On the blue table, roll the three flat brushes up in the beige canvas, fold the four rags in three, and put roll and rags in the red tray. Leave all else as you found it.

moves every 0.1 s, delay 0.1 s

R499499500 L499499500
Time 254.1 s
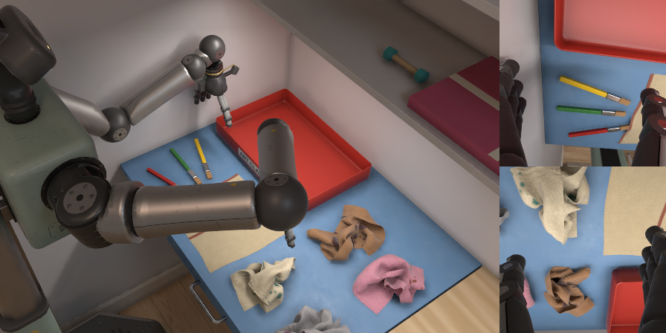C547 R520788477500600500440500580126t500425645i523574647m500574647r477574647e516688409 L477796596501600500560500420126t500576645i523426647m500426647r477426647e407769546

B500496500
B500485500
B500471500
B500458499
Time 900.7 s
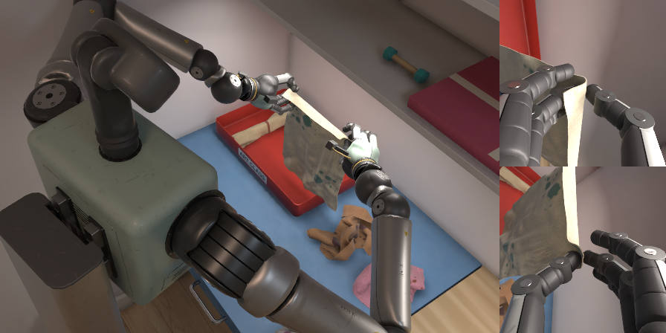C547 R566740503494532595545416531000t500489645i523518647m500506647r477518647e565734361 L533743551573547549539412526000t500511645i523482646m500494644r477482646e413674544

L500499499
R500499498
hold
hold
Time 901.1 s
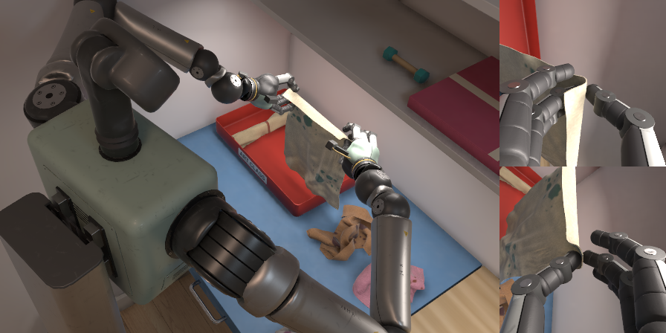C547 R566740503494532595545416531000t500489645i523518647m500506647r477518647e565734360 L533743551573547549539412526000t500511645i523482646m500494644r477482646e413674544

hold
hold
hold
Re503501502 L499498499e501499500
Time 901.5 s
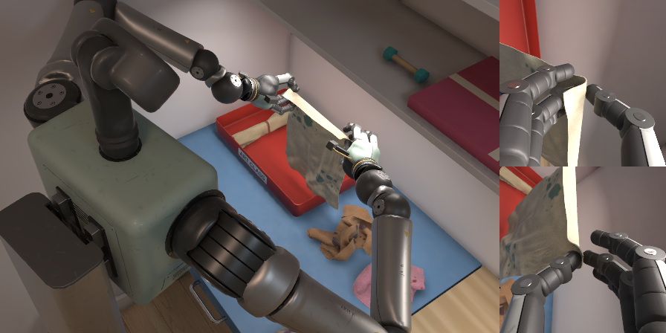C547 R566740503494532595545416531000t500489645i523518647m500506647r477518647e565734360 L533743551573547549539412526000t500511645i523482646m500494644r477482646e413674544

Re504503503 Le500501499
Re504505504 Le499504499
Re504507504 L499498500e499506499
R499498500e505508505 Le498507499
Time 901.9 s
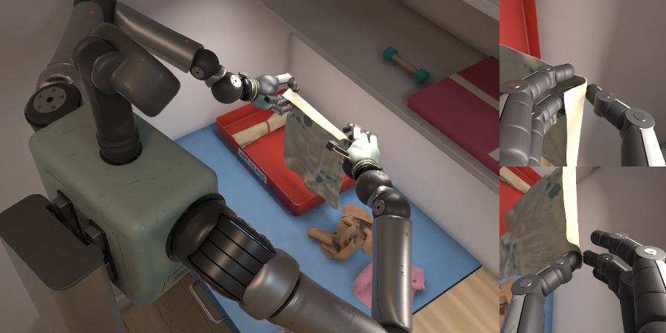C547 R566740503494532595545416531000t500489645i523518647m500506647r477518647e566736361 L533743550573547549539412526000t500511645i523482646m500494644r477482646e413675544

Re505510505 Le498508499
Re506511506 L499498499e499509499
R499498499e506512506 Le499509499
Re506512506 Le499510498
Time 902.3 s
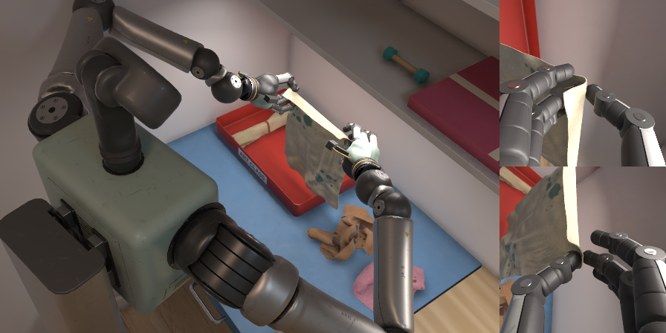C547 R566740503494532595545416531000t500489645i523518647m500506647r477518647e569741362 L533743551573547549539411526000t500511645i523482646m500494644r477482646e411679543

Re506512507 Le499510498
Re507512507 Le499510498
Re507512508 Le499510498
Re506512508 Le499511498
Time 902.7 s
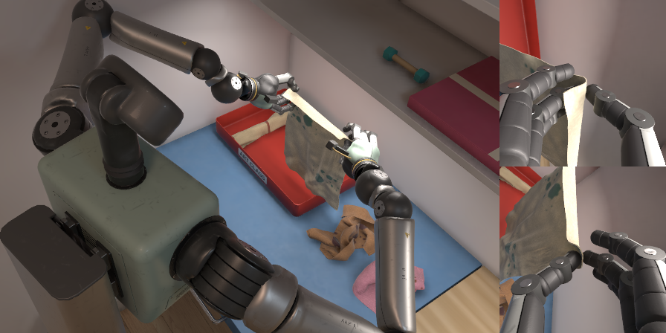C547 R566740503494532595545416531000t500489645i523518647m500506647r477518647e571746365 L533743551573547549539411525000t500511645i523482646m500494644r477482646e410683543

Re506511508 Le500510498
Re506511508 Le500510498
Re506511508 Le500510497
Re506511508 Le500511497
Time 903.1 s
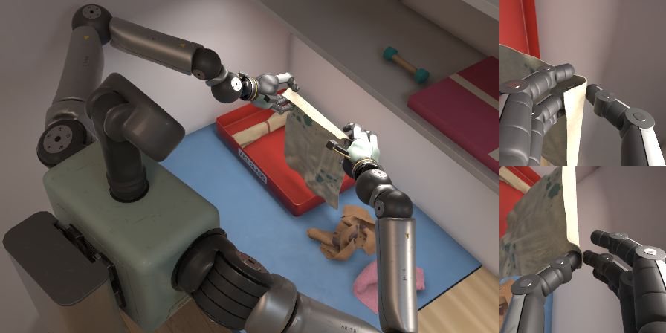C547 R566740503494532595545416531000t500489645i523518647m500506647r477518647e574750367 L533743551573547550539412525000t500511645i523482646m500494644r477482646e410688542

Re506511509 Le500511497
R499499499e505511509 L499499499499500500500e500510497
Re504509507 Le500509498
Re503506506 L499499499e501507498
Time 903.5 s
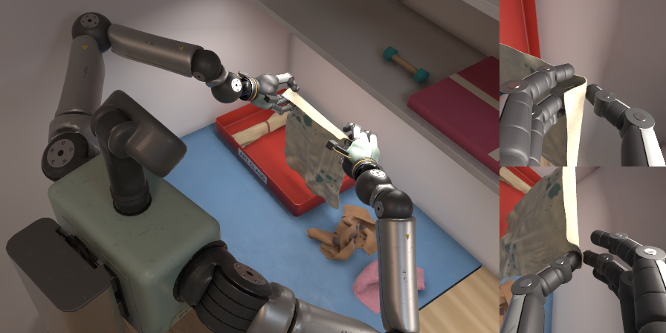C547 R566740503494532595545416531000t500489645i523518647m500506647r477518647e576755370 L533743551573547549539412526000t500511645i523482646m500494644r477482646e409692540

Re503505505 Le501505499
R500500499 L499500499
Re501503502 Le501503500
R499500500
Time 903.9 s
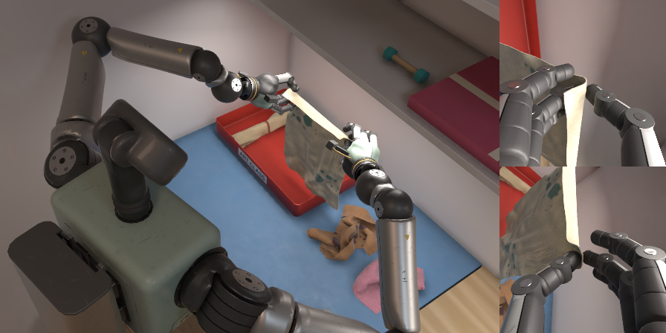C547 R566740503494532595545416531000t500489645i523518647m500506647r477518647e577756372 L533743551573547549539412526000t500511645i523482646m500494644r477482646e409693540

hold
hold
hold
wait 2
R500499504 L500500505
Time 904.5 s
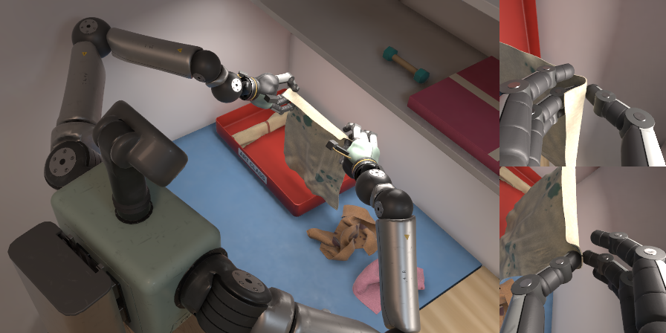C547 R566740503494532595545416531000t500489645i523518647m500506647r477518647e577756372 L533743551573547549539412526000t500511645i523482646m500494644r477482646e409693540

R501500511 L500500512501500499500
R501500519501500499500 L501500520
R502500525 L502501525
R503501527 L502501527
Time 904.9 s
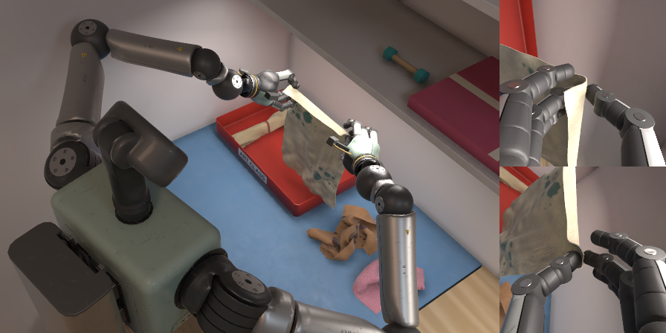C547 R566740508494531595545416531000t500489645i523518647m500506647r477518647e577757376 L533743555574546550538411525000t500511645i523482646m500494644r477482646e407695540

R504501525501499500500 L503500526
R504501525 L503500526
R504500524 L503500525501500499500
R504501524501500499500 L504501525e504503501
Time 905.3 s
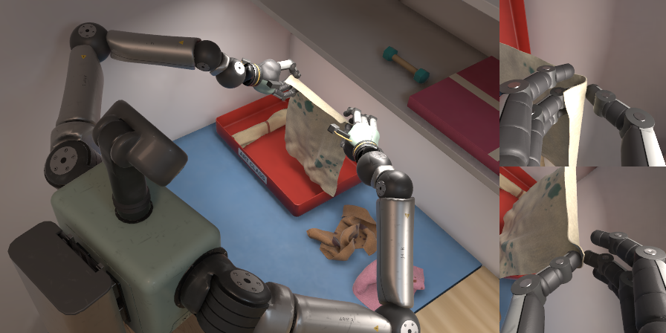C547 R568741522493530595544416530000t500489645i523518647m500506647r477518647e575758390 L535744569574546550538411525000t500511645i523482646m500494644r477482646e406699541

R505501525 L504502525
R505502525 L504501525
R504502525 L504502526500499499500
R504503526500501500500 L504502527
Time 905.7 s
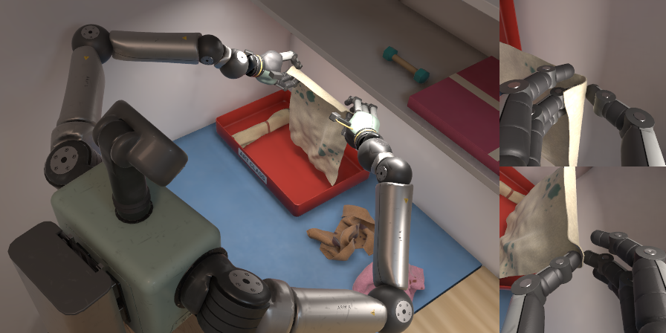C547 R570742533493530595543415530000t500489645i523518647m500506646r477518647e574757400 L537745581574545550538411525000t500511645i523482646m500494644r477482646e408700542

R504503527 L503503527501500499500
R504504527499501500500 L503504527
R505505526 L504504527
R507505524500502500500 L506505525
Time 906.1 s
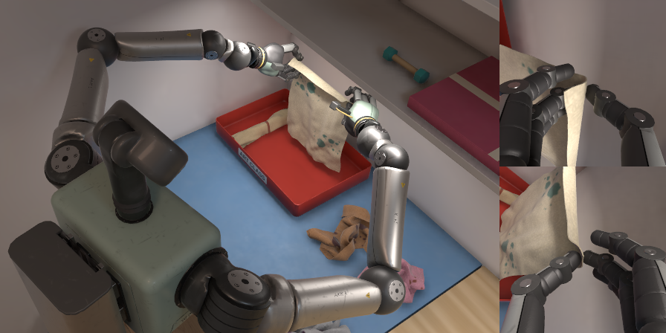C547 R572744546494531595544415530000t500489645i523518647m500506646r477518647e571754410 L539747593574544550537410525000t500511645i523482646m500494644r477482646e411703543

R508507522499502500500m500494497 L508507521
R511507518 L510507518501500499500
R513508515499501500500 L513508515e522506499
R514510513 L514510513e524506498
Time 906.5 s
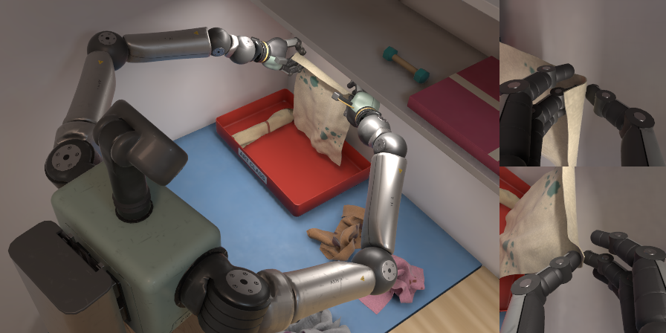C547 R576747556495532595544416531000t500489645i523518647m500506646r477518647e568751418 L543750603575543550536410524000t500511645i523482646m500494644r477482646e418706543

R515512511499502501500 L515512512501500499500
R516515511 L516516511
R515517511499502500500 L515517511
R513515508 L512514509
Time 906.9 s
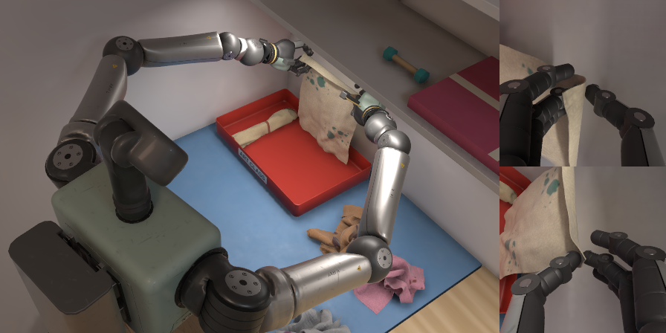C547 R583754562497534594546417531000t500489645i523518647m500506646r477518647e566749423 L550757609575543551535410524000t500511645i523482646m500494644r477482646e428710542

R509510505 L509510505501500499500
R504504501 L504504501
L500500499
hold
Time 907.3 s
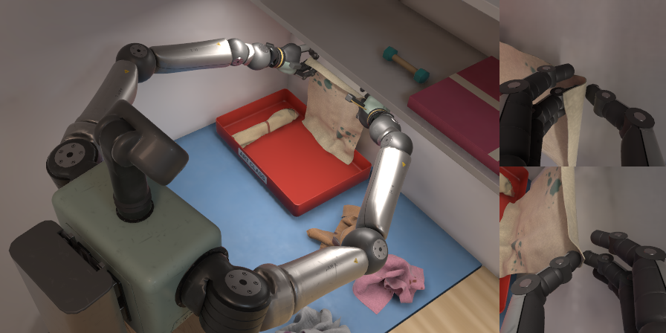C547 R586758565498534594546417531000t500489645i523518647m500506646r477518647e564748425 L553761612575542551535409523000t500511645i523482646m500494644r477482646e431713542

hold
hold
hold
hold
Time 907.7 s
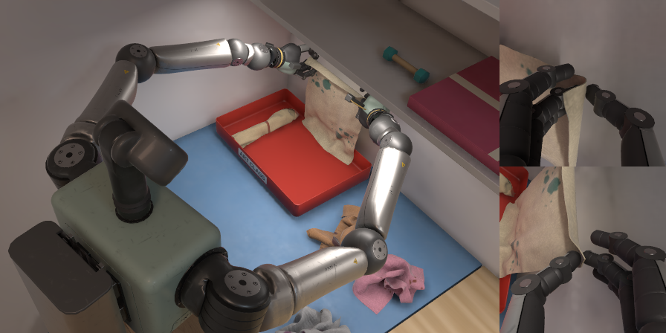C547 R586758565498534594546417531000t500489645i523518647m500506646r477518647e564748425 L553761612575542551535409523000t500511645i523482646m500494644r477482646e431713542

hold
hold
hold
R500499497 L499498498
